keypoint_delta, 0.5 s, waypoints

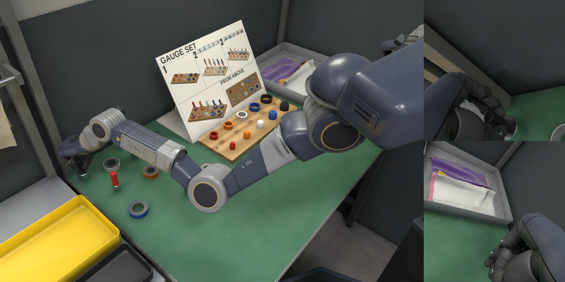R 570 570 1031, -3 100 8, -32 -9 94, 0, tips 21 44 80, 17 48 124, 6 43 74, -10 40 66, -22 39 60. L -381 706 720, -13 99 4, 94 14 -30, 8, tips 15 -35 124, 24 -58 125, 6 -59 125, -10 -42 56, -22 -41 51. Base. Camera 1602, 0 65 76, 100 0 0

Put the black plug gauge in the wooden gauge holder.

R500500500t500500501i500500500m500500500r500500500l499500501 L519421500491499505506500501t502482493i498509497m500509496r500500500l500500500 B500500500
